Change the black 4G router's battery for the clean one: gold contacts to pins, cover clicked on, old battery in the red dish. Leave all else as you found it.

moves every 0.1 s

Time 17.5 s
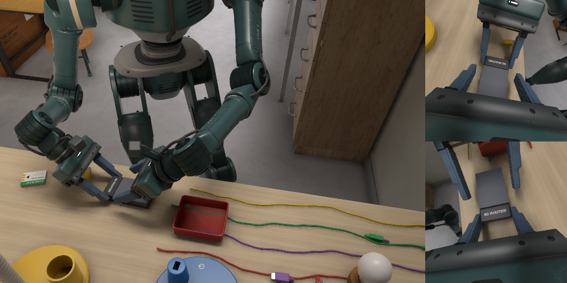C544 R442664381565574483475499403059e394654458 L451660378426564518524500597080e525625435

L496510501
hold
hold
hold
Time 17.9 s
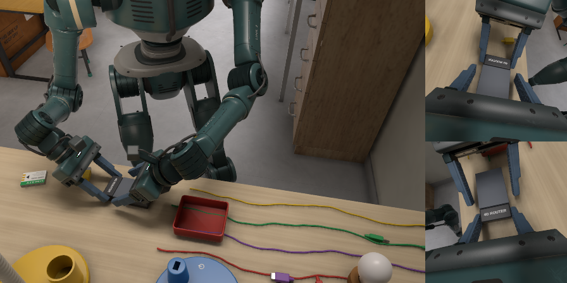C544 R442664381565574483475499403059e394654458 L450662378426564518524500597080e524625435

L500500499500500500465
hold
hold
hold
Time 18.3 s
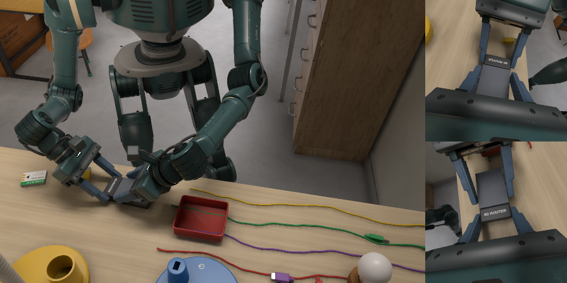C544 R442664381565574482475499403059e394654458 L450662378426564518524500597060e524625435

hold
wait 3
R500502501 L500497500
R500503501 L500494500
R500505501 L500490500
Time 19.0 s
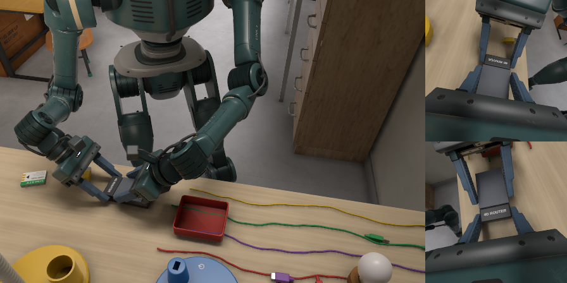C544 R442664381566573482475499403059e394654458 L450662378426565518524500597059e524625435

R499506500 L500486500
R500505500 L501490500
R500503500 L501492499
R500502500 L500495499
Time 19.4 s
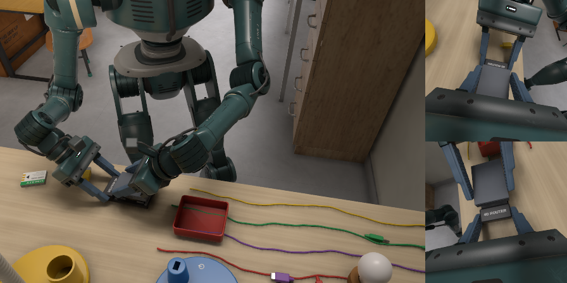C544 R442664381566573483475500403059e394654458 L450657378426564518524500597059e525624434

R500501500 L500498500
hold
hold
hold
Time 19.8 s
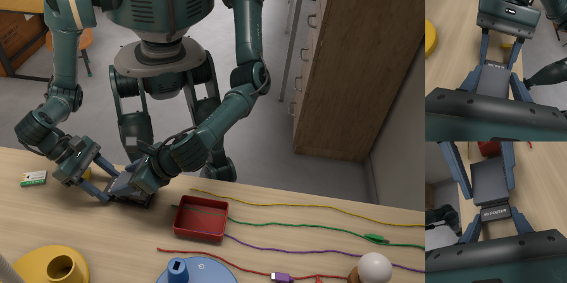C544 R442664381565574483475500403059e394654458 L450656378426564518524500597059e526624434

L508497497500498500500
L518493494500496500500
L534489490500494500500
L547488486500493500500e528501505
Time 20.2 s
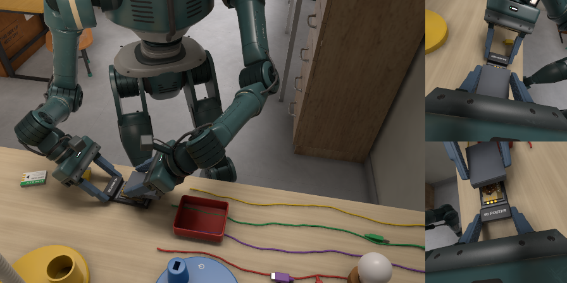C544 R442664381565574483475500403059e394654458 L461653375425565513517500599059e531625435

L555491483500492500500e530500507
L558495483500491500500e529499507
L558498483500491500500
L559501482500491500500
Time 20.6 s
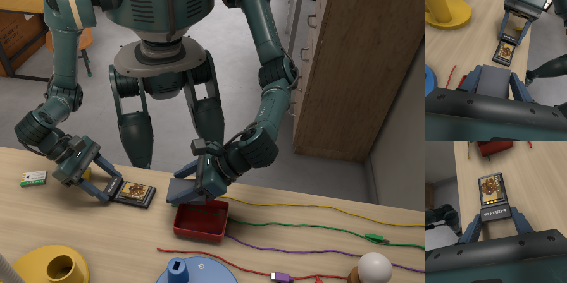C544 R442664381565574483475500403059e394654458 L485651367424564503504500600059e544624438

L559506481500490500500
L558509482500490500500
L558514482500490500500
L555518483500491500500
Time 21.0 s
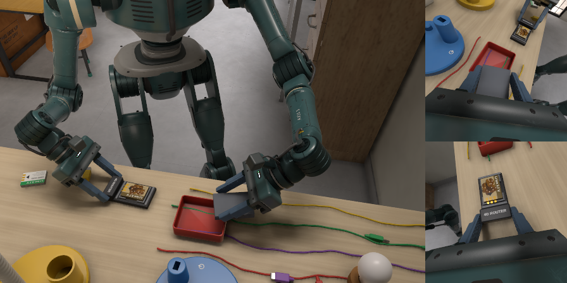C544 R442664381565574483475500403059e394654458 L510655360423564492490500600059e553621439

L547523485500492499500
L537524488500493499500
L524526492500495498500
L509519496500498499500
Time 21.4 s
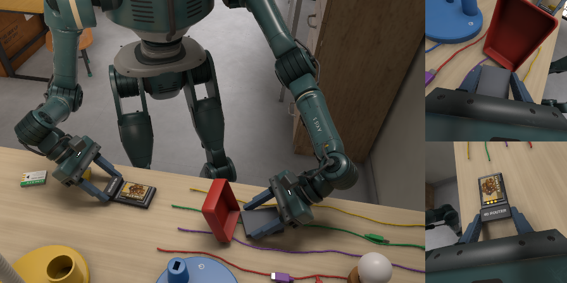C544 R442664381565574483475500403059e394654458 L524664356424564486482500598059e553617437

L502508498
L500504500500500499517
hold
hold
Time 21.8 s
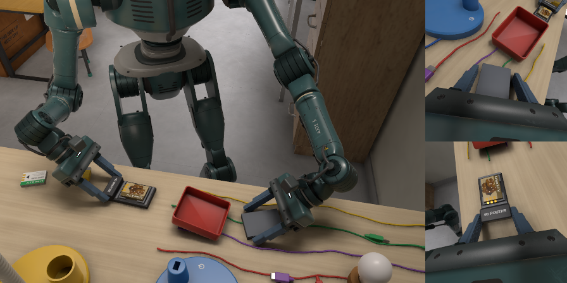C544 R442664381565574483475500403059e394654458 L524666356425565486482500598076e552616436

hold
hold
hold
hold
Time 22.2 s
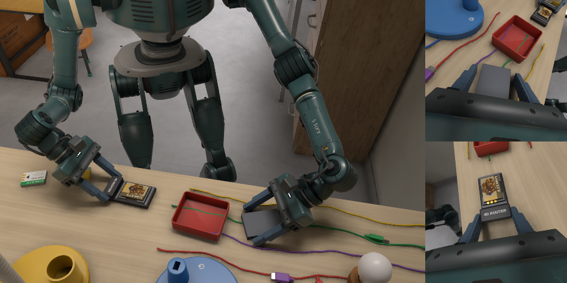C544 R442664381565574483475500403059e394654458 L524666356425565486482500598076e552616436

L499495500
L497490501
L489483504500502500500
L478478508500505499480
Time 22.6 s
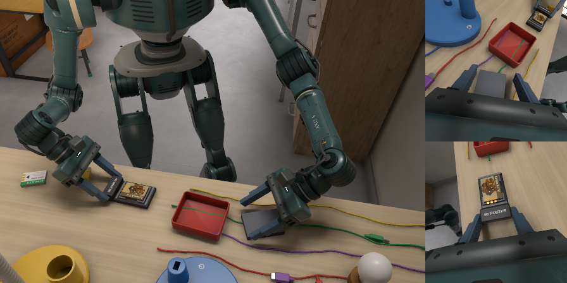C544 R442664381565574483475500403059e394654458 L521660357425565487484500599076e554618438

L463478512500508498500
L450482516501511498500e490509500
L443488518501512498500e483509497
L442490518500512498500e481507496
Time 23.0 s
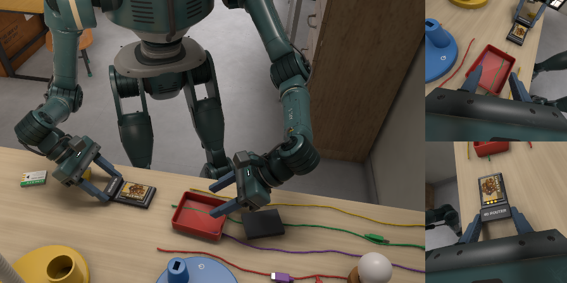C544 R442664381565574483475500403059e394655458 L500654363426568499499500600056e551621438

L442493519500512498500
L441496519500512498500
L442497518500511498500
L446497517499511498500
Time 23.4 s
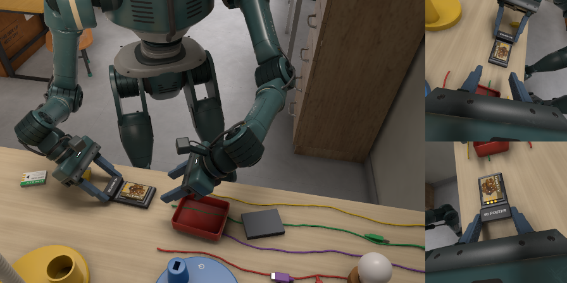C544 R442664381565574483475500403059e394654458 L475652371429570511516500599056e541622435

L457498513499509499500
L470499509500506500500
L485500505
L495499501500501500500
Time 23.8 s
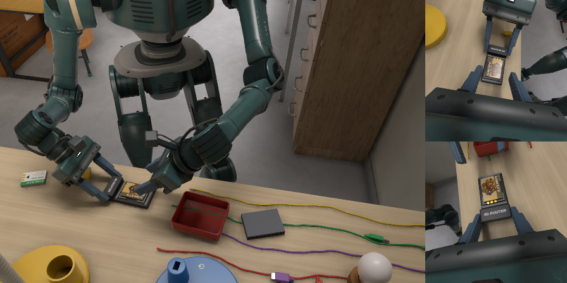C544 R442664381565574483475500403059e394654458 L464651375431570516523500597056e534621433

hold
hold
L497505501
L493510501
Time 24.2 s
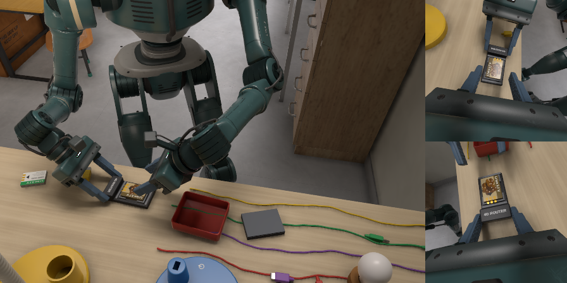C544 R442664381565574483475500403059e394654458 L463653375431571516523500597056e533621433

L488516502
L485520503
L485521503
L489517502
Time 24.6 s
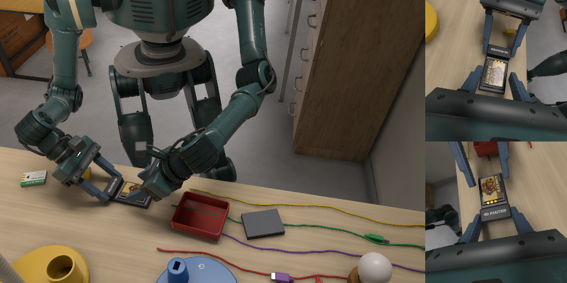C544 R442664381565574483475500403059e394654458 L458660376431571516524500597056e529623434

L493512501
L497508500
L499504500
hold
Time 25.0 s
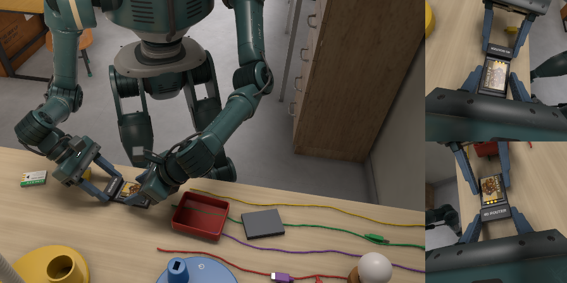C544 R442664381565574483475500403059e394654458 L456663376431571516524500597056e527624434

hold
hold
L500500500500501500469
hold
hold
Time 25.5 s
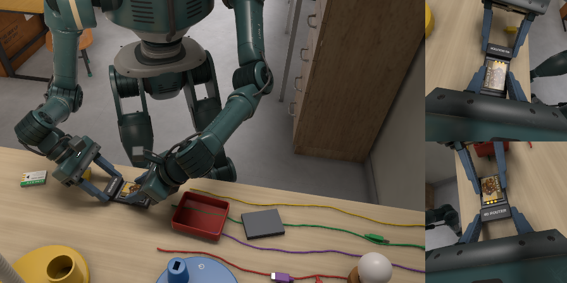C544 R442664381565574483475500403059e394654458 L456663376431571517524500597040e527624434

hold
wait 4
L500497499
R500502500 L500494499
R500503500 L500490500
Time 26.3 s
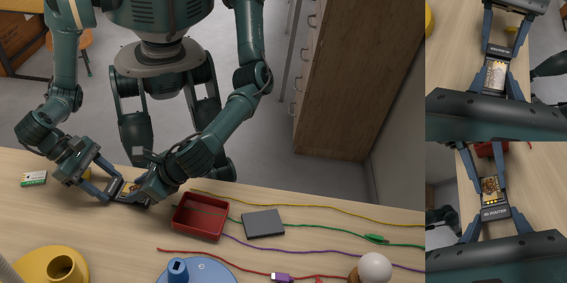C544 R442664381566573482475500403059e394655458 L456663376432571517524500597039e527624434

L500487500
L500489500e499499500
R500501501 L501495500
L500498500
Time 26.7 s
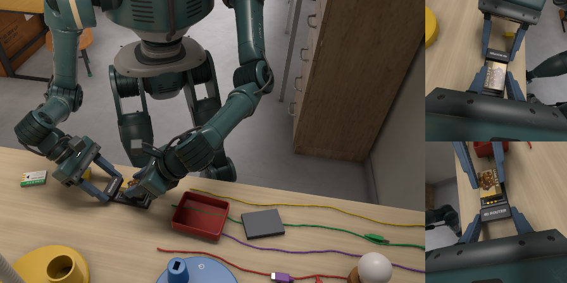C544 R442664381565574483475500403059e394654458 L456658376431571517524500597039e527623434

hold
hold
hold
L502497499501497500500
L505493498501493500500
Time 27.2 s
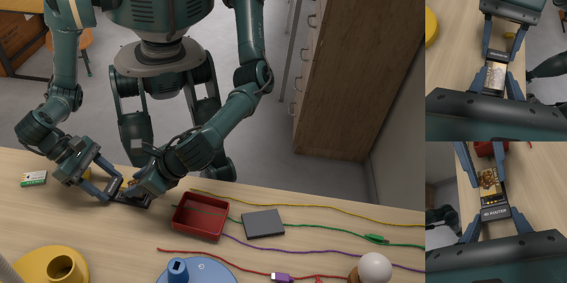C544 R442664381565574483475500403059e394654458 L456658376431571516523500597039e528623434

L513489494500485500500
L521488489500478500500
L528490486500472500500
L531493485500469500500
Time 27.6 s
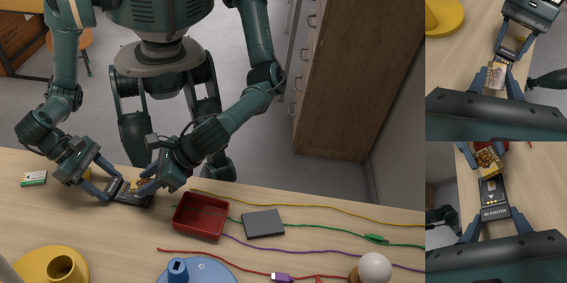C544 R442664381565574483475500403059e394654458 L464653372430571495494500600039e538628439

L533495484500468500500e524515521
L533497484501468500500e518514520
L534499484501467500500e515512519
L535500484500468500500e512511518
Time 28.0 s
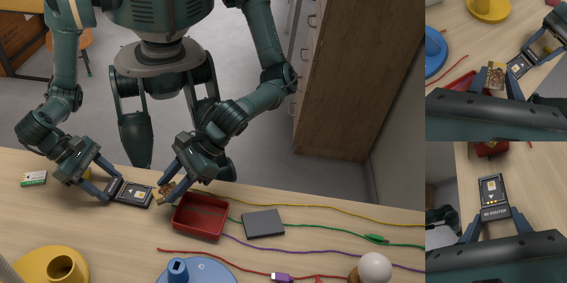C544 R442664381565574483475500403059e394654458 L479652365440571464449500586039e547634448

L535502486500469500500
L532503487500471500500
L524503490500478500500
L514502494500487500500
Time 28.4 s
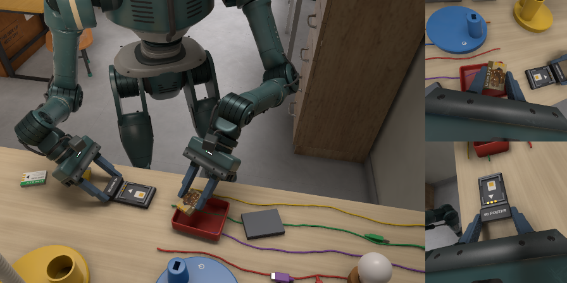C544 R442664381565574483475500403059e394654458 L492653360458571443419500559039e549638453

L507502498501494500500
hold
hold
hold
L500503500499500500500
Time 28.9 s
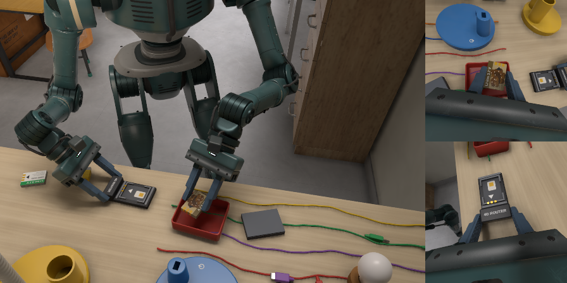C544 R442664381565574483475500403059e394654458 L494653360462571441416500555039e549638454

L501508500499499500500
L501516500
L501520500
L501522500
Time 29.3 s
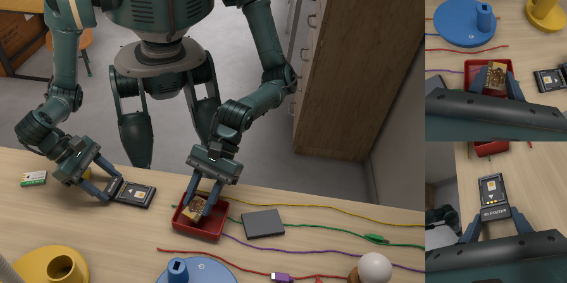C544 R442664381565574483475500403059e394654458 L494659360462571440416500554039e549640456

L501519500
L500514500
L500510500
L500506500
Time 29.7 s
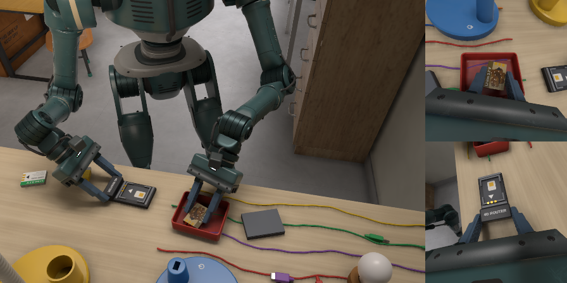C544 R442664381565574483475500403059e394654458 L494665360462571440416500554039e548641458

L500503500500500500510
L500503500501500500507
hold
hold
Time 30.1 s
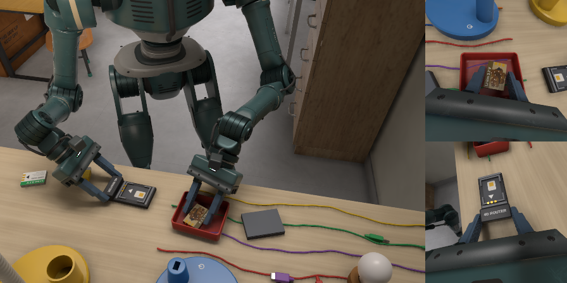C544 R442664381565574483475500403059e394654458 L494665359462570440416500554046e548641458

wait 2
R500501500500500500517 L500497500
L500491501
L498483501500502499500
L496478502500506499500
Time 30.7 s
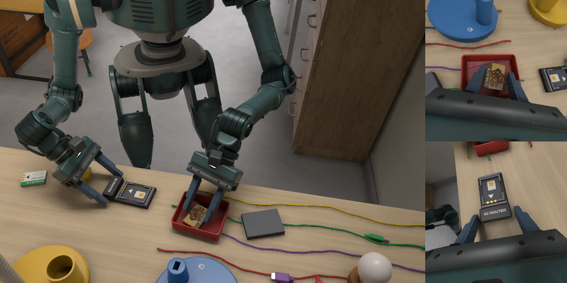C544 R442664381565574483475500403076e394654458 L494662360462571441416501555046e549640457

R500497500 L490481505502514498500
R500493500 L484486508503522498530
R497485500 L479492510503528497500e499484481
R491478501500498500500 L477495511503531496500e494484479
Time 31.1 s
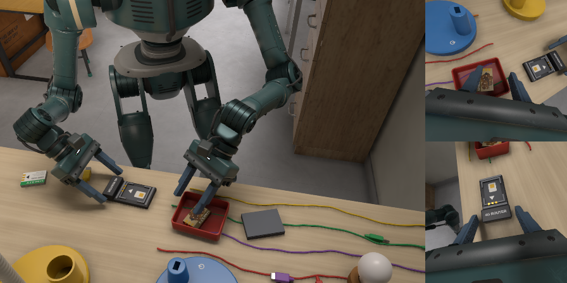C544 R441661381565574483475500403076e393654457 L488656363449574456435501576059e551634450

R477475502500495500500e471489487 L477497512503532495500e491483477
R463477505500492500484e449480490 L478498512502532495500e488482476
R450483508500489500500e439471498 L478499513502532495500e484481476
R442488509500487500500e440465504 L478499513501532494500e480480476
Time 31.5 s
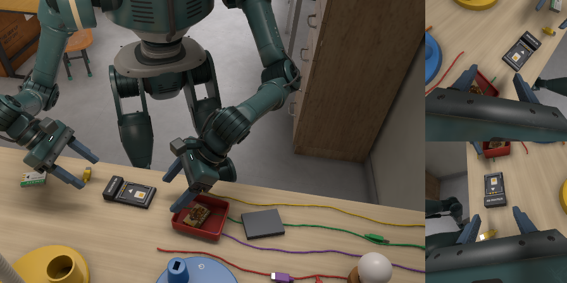C544 R427652384566574490486499401063e376647454 L478655368441579486477500597076e545627440

R439493509500487499500e446462509 L480499512500531494500e477479477
R438497509500487499500e456463510 L482500511500529495500e476480480
R439502510500487500500e463464509 L487500508500523496500
R441505510500487501500e468464507 L491500505500515498500
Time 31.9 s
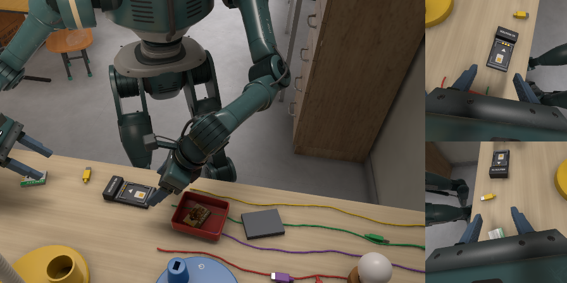C544 R402650388567574503505500400060e356631458 L470654372446583510518500598076e536619432

R450507509500489501500e475469505 L496500502500507499500
R462508506500492500500e483475502
R479506503e489483501 L500500500
R491503501500498501500e493489500 L500500500499500500500
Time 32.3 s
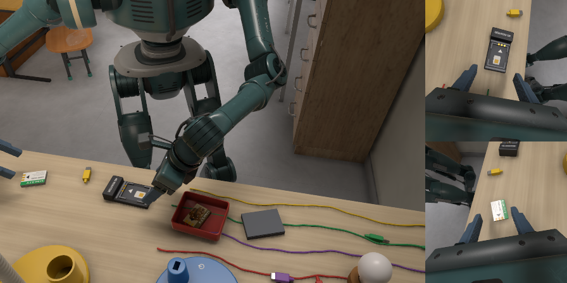C544 R385653390567574511517500401060e348620459 L469654373447584513524500597076e534617431

Re496494500
L500500500500500500500
hold
hold
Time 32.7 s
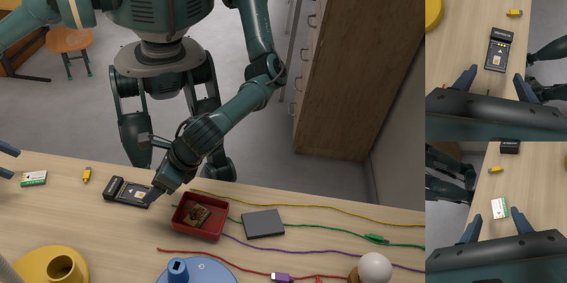C544 R385653391566574512518500402060e347618459 L469654373447584513524500597076e534618431

R504504500 L497504500
R508509500 L494509501
R513515499 L490516503
R516520499 L489520503
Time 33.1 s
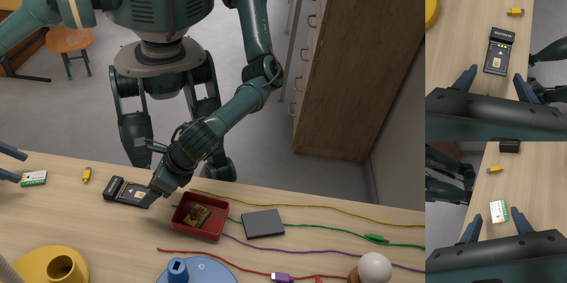C544 R389658390566574512518500402060e348620459 L466659374447584513524500597076e533619431

R514521500500501500500 L490520503
R511518500 L492517502
R507512500 L495512501
R504508500 L497508501
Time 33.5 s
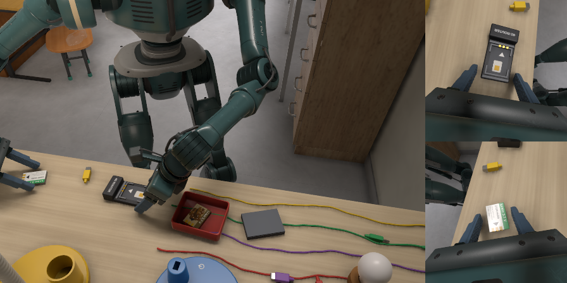C544 R393665390566574512517500402060e349623459 L464666374447584513524500597076e530621432

hold
hold
R500500500500500500465 L500500499500500500469
hold
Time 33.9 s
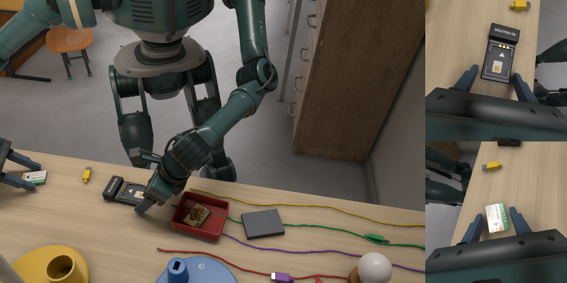C544 R393665390566574512517500401050e350623459 L463666374447584513524500597068e529621432

hold
hold
hold
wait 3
R501496500
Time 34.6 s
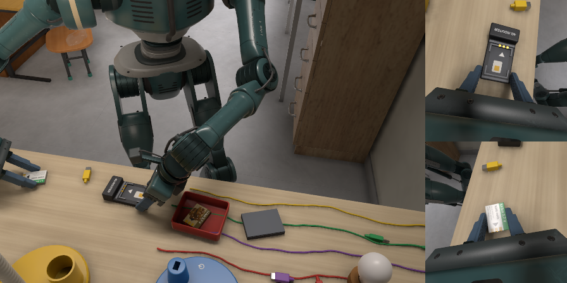C544 R393665390566574511517500402039e350623459 L463666374447584513524500597059e529621432

R505490499500501500500
R516483497500504500500
R530479494500507500500
R545480490500510500500
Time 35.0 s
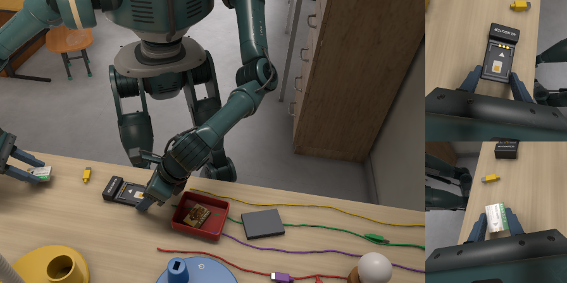C544 R400659389566574508512500401039e350623458 L463666374448584513524500597059e529621432

R555484488500511499500
R561490488500512499500
R562494488500513499500
R562498488500513499500
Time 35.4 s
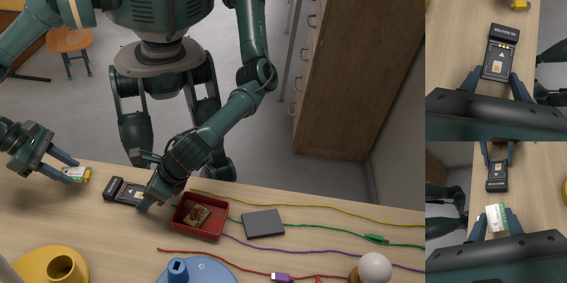C544 R424654384567574497495500400039e353626452 L463666374448584513524500597059e529621432

R561501488500513499500
R556504489500512500500
R548505491499510500500
R532505494499507500500
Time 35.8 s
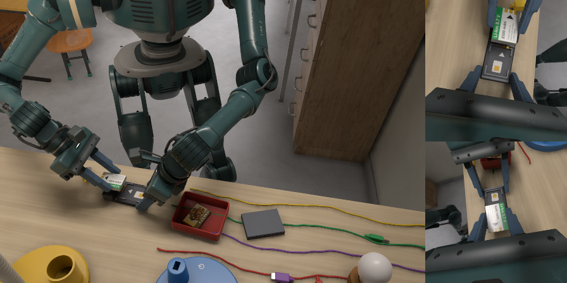C544 R447656380565574485478500402039e363634442 L463666374448584513524500597059e529621432

R517504497
hold
hold
R500500500
hold
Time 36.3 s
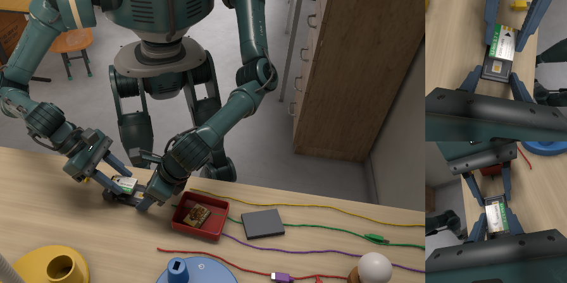C544 R451657379565574483475500403039e366636440 L463666374447584513524500597059e529621432

R501500500
R504501499502501498500
R509503498504501496500
R514504498506501494500
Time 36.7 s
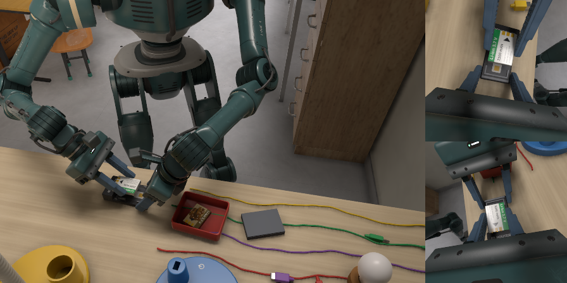C544 R454657378568572485474504404039e368638440 L463666374447584513524500597059e529621432

R516505498506501493500
R512506498504501495500
R506507499502500497500
R501507500
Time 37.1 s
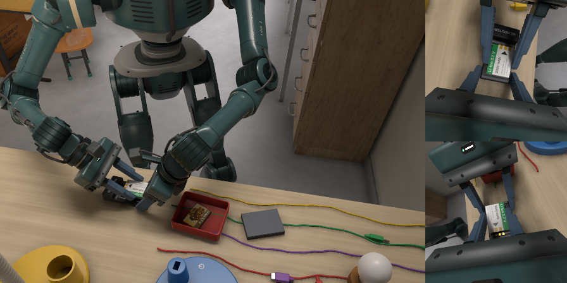C544 R458660378572568488474511404039e372640439 L463666374447584513524500597059e529621432

R499506500
R498503499
R497500499
R496500498500500501500
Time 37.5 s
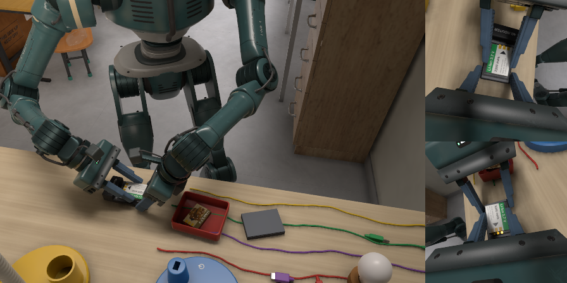C544 R457661377572568489474511404039e372641440 L463666374447584513524500597059e529621432

R497500498499500502500
R498501499496500504500
R499503499494500506500
R500504500495500507500
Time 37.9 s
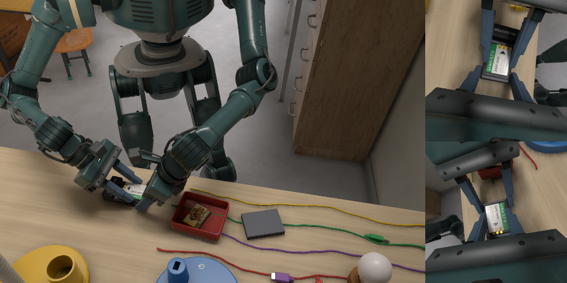C544 R457662377568572485474505403039e371640440 L463666374447584513524500597059e529621432

R500504500496501506500
R500506500497501504500
R501509501499500503500
R501508501
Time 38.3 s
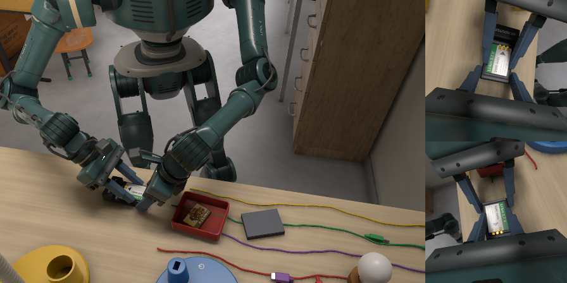C544 R457663377565574482474500403039e371640439 L463666374447584513524500597059e529621432

R501509501
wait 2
R500507500 L500500501500501500517
R500505500
R500503500500500501500
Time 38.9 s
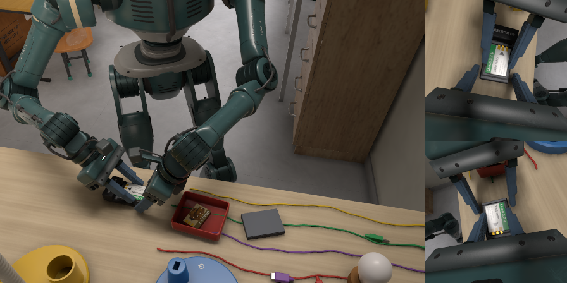C544 R457663377565574482474500403039e371640439 L463666375448584513524500597073e529621432

R500501500500501500500 L500499499
L500497499
R500501500500500500515 L500494499
L503486499500499501500
